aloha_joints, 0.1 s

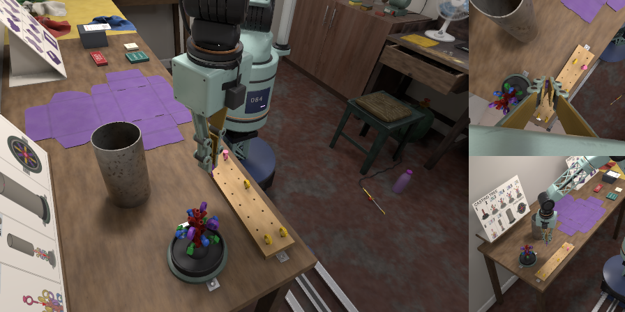R joints 39 34 98 -2 49 119, 624 -494 151, -4 0 -100, -39 92 1, 7. Torso joints 33. Base. Camera 1030 -699 579, -61 42 -67, 49 87 8
[0.681, 0.599, 1.710, -0.036, 0.860, 2.083, 0.04, 0.033, 0.000, 0.000, 0.000]

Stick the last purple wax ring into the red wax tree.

[0.743, 0.617, 1.658, 0.102, 0.840, 1.816, 0.00, 0.033, 0.000, 0.000, 0.000]
